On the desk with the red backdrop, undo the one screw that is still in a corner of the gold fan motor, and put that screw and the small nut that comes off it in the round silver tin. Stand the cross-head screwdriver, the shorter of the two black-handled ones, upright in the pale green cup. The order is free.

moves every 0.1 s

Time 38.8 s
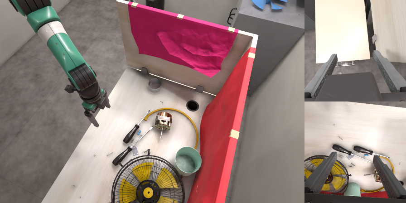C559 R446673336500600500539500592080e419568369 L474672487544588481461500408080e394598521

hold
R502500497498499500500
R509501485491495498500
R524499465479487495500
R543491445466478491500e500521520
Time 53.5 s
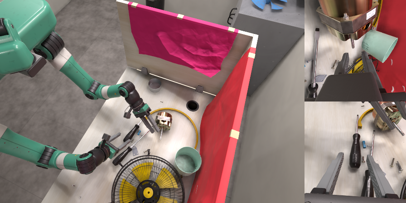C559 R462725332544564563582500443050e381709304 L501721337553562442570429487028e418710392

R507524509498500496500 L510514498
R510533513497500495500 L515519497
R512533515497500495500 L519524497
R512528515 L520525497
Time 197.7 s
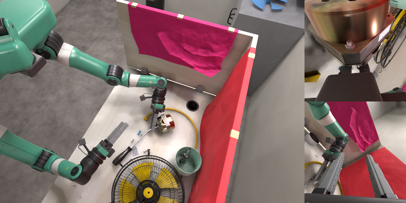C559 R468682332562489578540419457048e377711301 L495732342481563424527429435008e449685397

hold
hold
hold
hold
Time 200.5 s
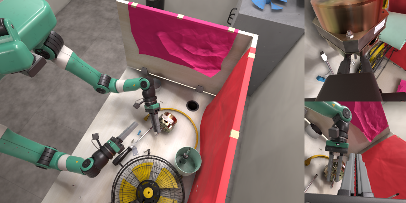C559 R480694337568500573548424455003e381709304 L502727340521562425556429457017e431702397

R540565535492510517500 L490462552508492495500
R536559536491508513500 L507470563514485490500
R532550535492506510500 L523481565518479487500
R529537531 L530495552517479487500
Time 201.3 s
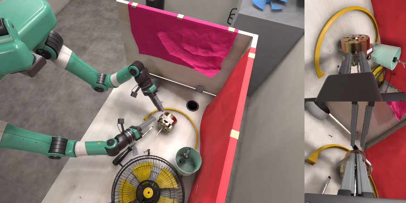C559 R499719355574519565556429457003e393702313 L509718365549571449556430457016e427705401

hold
hold
hold
hold
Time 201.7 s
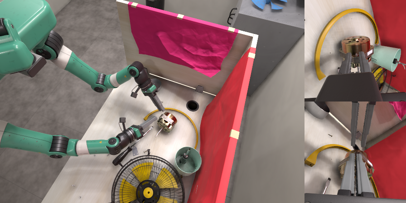C559 R500719356574520564556429457003e394701313 L509719365551570450556429457016e427706400

hold
hold
hold
hold
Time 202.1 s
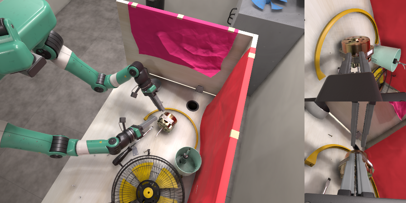C559 R500719356574520564556429457003e394701313 L509719365551570450556429457016e427706400

hold
hold
hold
hold
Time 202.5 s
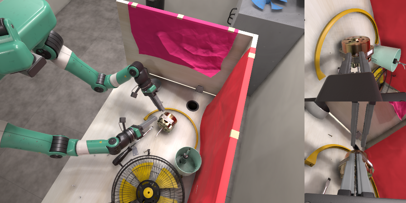C559 R500719356574520564556429457003e394701313 L509719365551570450556429457016e427706400

hold
hold
hold
hold
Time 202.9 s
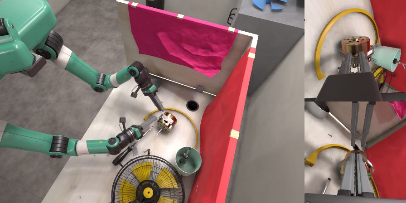C559 R500719356574520564556429457003e394701313 L509719365551570450556429457016e427706400

hold
hold
hold
hold
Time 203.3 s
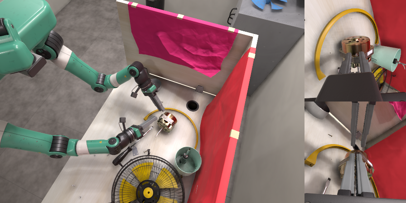C559 R500719356574520564556429457003e394701313 L509719365551570450556429457016e427706400

hold
hold
hold
hold
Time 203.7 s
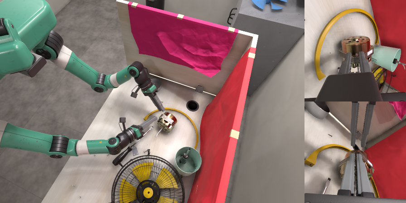C559 R500719356574520564556429457003e394701313 L509719365551570450556429457016e427706400

hold
hold
hold
hold
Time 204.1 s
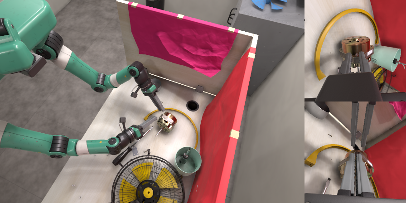C559 R500719356574520564556429457003e394701313 L509719365551570450556429457016e427706400

hold
hold
hold
hold
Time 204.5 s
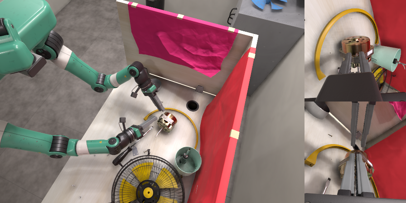C559 R500719356574520564556429457003e394701313 L509719365551570450556429457016e427706400

hold
hold
L501500500
R501501501 L502501498
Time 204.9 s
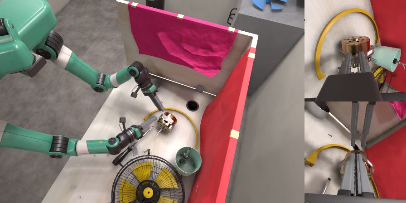C559 R500719356574520564556429457003e394701313 L509719365551570450556429457016e427706400

R502501503 L504504497
R503502505 L507507493
R503503507 L509510491
R504504508 L508510491
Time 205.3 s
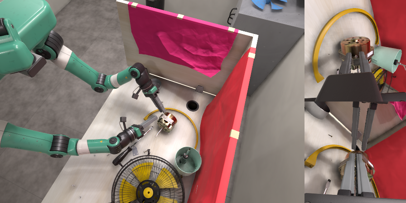C559 R501720357574520564556429457003e395701314 L511720364551571450556429457016e427705400

R504504508 L505507493
R504504507 L502504496
R503503506 L501502498
hold
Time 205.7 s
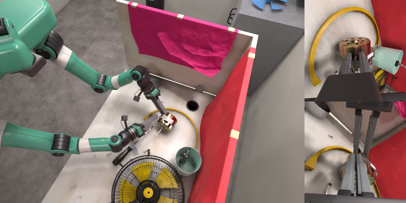C559 R502721359574520564556429457003e396699315 L512722362551570450556429457016e428705399

L500501499
hold
hold
L500500500500500500484
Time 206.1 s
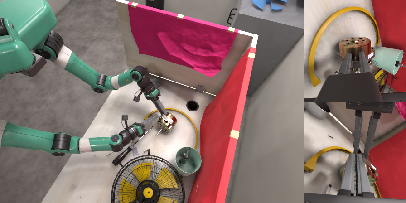C559 R502721360574520564556429457003e397699315 L512722362551570450556429457016e428705399

hold
hold
hold
hold
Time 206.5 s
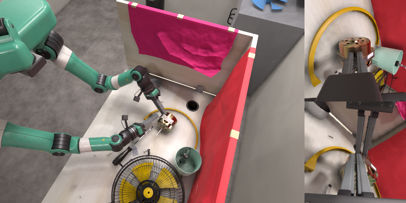C559 R502721360574520564556429457003e397699315 L512722362551570450556429457007e428705399

hold
R505494497500501500500
R510489495
R513487492
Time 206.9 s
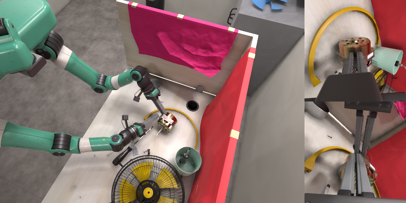C559 R503720359574519564556429457003e397699315 L512722362551570450556429457007e428705399

R512491492
R510498492
R507506493
R502510496
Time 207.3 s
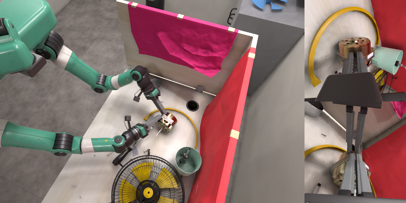C559 R507718357574519564556429457002e401695314 L512722362551570450556429457007e428705399

R497512500
R493516503
R490518505
R489515508
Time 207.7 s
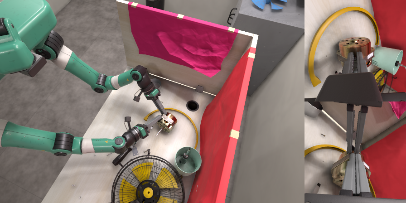C559 R506719357575517564554428456000e400696314 L512722362551570450556429457007e427705399

R489511509
R498494503
R502487500
R506486495
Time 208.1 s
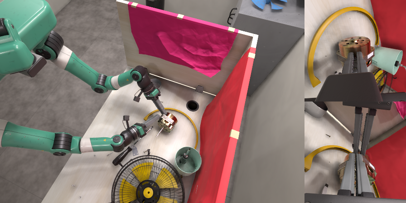C559 R504720359575519564556429456003e398698315 L512722362551570450556429457007e428705399

R509489493
R508498492
R506506493
R501510497
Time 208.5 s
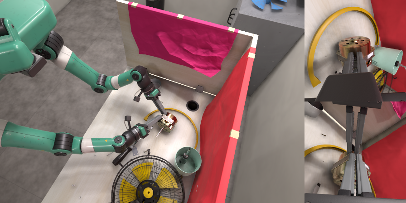C559 R507718357574519564556429457003e401696314 L512722362551570450556429457007e428705399

R496512501
R494515503
R493515504
R491511506
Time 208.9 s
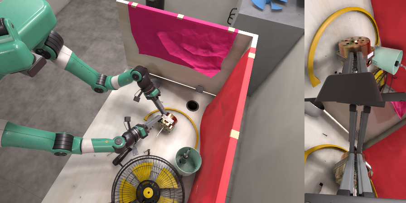C559 R506720358575518564555429456004e400696314 L512722362551570450556429457007e427705399

R490507508
R494500505
R502487500
R508485495
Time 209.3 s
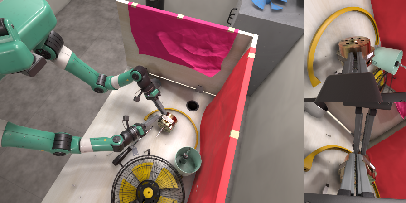C559 R504721359575519564555429457003e398698315 L512722362551570450556429457007e428705399

R509489493
R508498492
R506506493
R501510497
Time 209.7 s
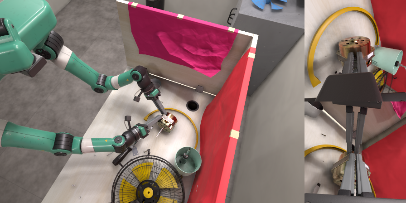C559 R507718357574520564556429457003e401696314 L512722362551570450556429457007e428705399

R496512501
R492516504
R490518506
R488515509
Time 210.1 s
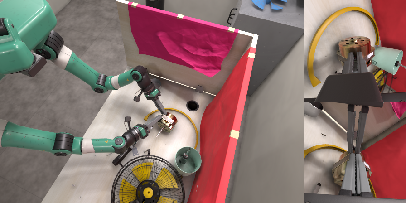C559 R506720358575518564555429456004e400696314 L512722362551570450556429457007e427705399

R491507507
R497494503
R501488500
R507485496
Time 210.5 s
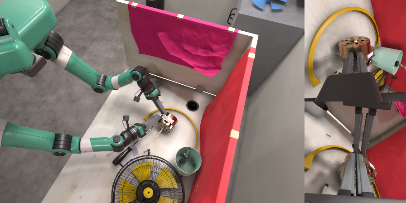C559 R504720359575519564556429457003e398698315 L512722362551570450556429457007e428705399

R509489493
R508498492
R506506493
R501510497
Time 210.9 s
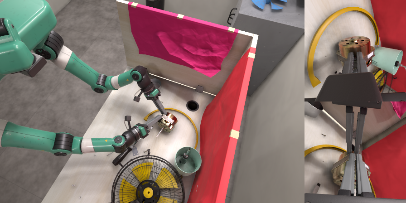C559 R507718357574520564556429457003e401695314 L512722362551570450556429457007e428705399

R496512501
R493515503
R491517505
R490512507
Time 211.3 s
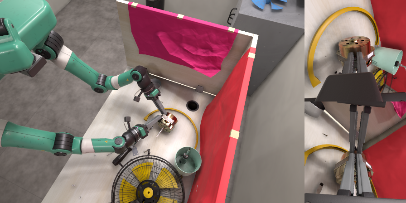C559 R505721358574518565555429456002e400696314 L512722362551570450556429457007e427705399

R490505508
hold
R493500506
hold
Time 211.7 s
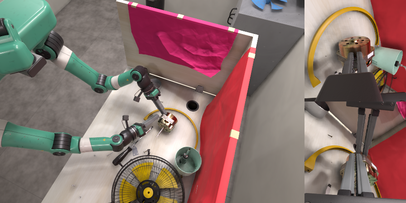C559 R503722360575519564556429457003e397699315 L512722362551570450556429457007e428705399

hold
hold
hold
hold
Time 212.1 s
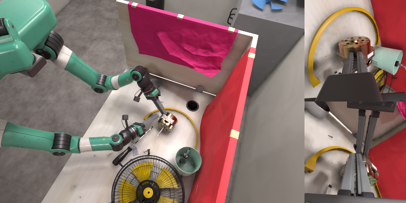C559 R503722360575520564556429457003e397699315 L512722362551570450556429457007e428705399

hold
hold
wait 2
R504494496500498500500
R508487493500496500500
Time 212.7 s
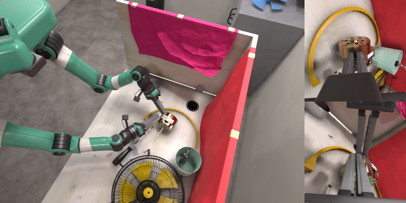C559 R503721360574519564556429457003e397699315 L512722362551570450556429457007e428705399

R512485490
R512489490
R510498492
R506506493
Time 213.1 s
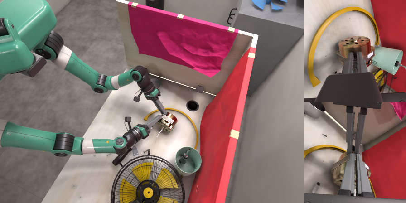C559 R507718357572519566557429459003e402694313 L512722362551570450556429457007e428705399

R501510498
R496513501
R492516503
R490518505
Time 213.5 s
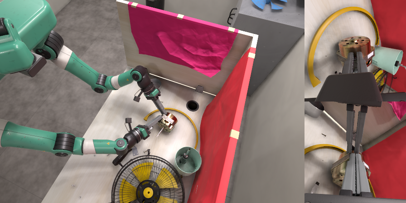C559 R507719357573517567556428458000e403693313 L512722362551570450556429457007e427705399

R488515508
R489511508
R498495502
R502488499
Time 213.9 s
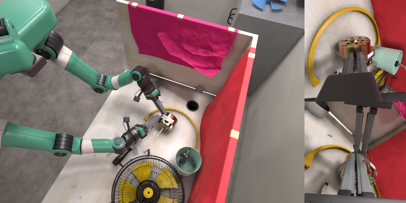C559 R504721359572519566557429458003e400696314 L512722362551570450556429457007e428705399

R507485495
R509489493
R508498493
R506506494
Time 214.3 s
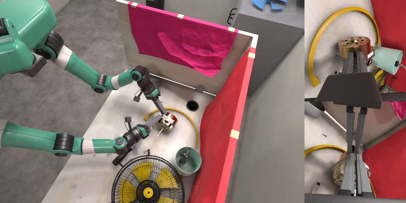C559 R507718357572519566557429459003e402694313 L512722362551570450556429457007e428705399

R501510498
R496513501
R492516504
R490518506
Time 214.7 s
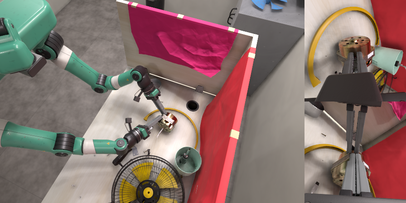C559 R507719357573517566555428458000e403693313 L512722362551570450556429457007e427705399

R488515508
R489510508
R497495502
R502487499
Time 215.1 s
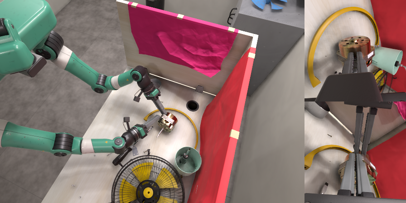C559 R504721359572519566557429459003e400696314 L512722362551570450556429457007e428705399

R507486495
R509489493
R508498493
R506506494
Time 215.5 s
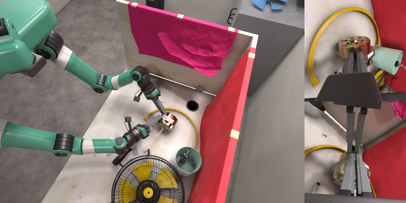C559 R507718357572519566557429459003e402694313 L512722362551570450556429457007e428705399

R501510498
R496512501
R493515503
R491517505
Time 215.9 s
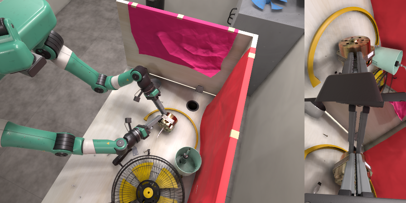C559 R506720358572518567556429458003e403694313 L512722362551570450556429457007e427705399

R490513506
R491507507
R497495502
R502488499
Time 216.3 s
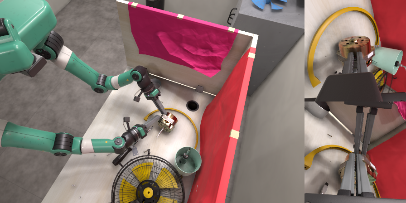C559 R504721359572519566557429459003e400696314 L512722362551570450556429457007e428705399

R507485495
R509489493
R508498493
R506506494
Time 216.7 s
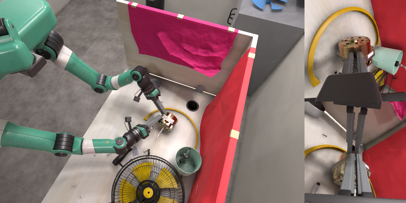C559 R507718357572519566557429459003e402694313 L512722362551570450556429457007e428705399

R501510498
R496512501
R493516503
R490518505
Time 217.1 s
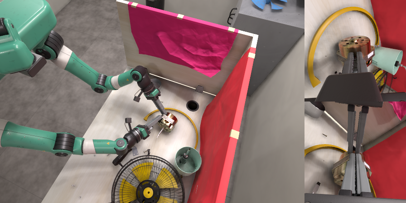C559 R506720357572518567556429458003e403693313 L512722362551570450556429457007e427705399

R489514507
R491507507
R497495502
R502487499
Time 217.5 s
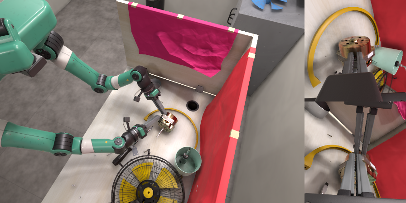C559 R504721359572519566557429459003e400696314 L512722362551570450556429457007e428705399

R507485495
R509489493
R508498493
R506506494
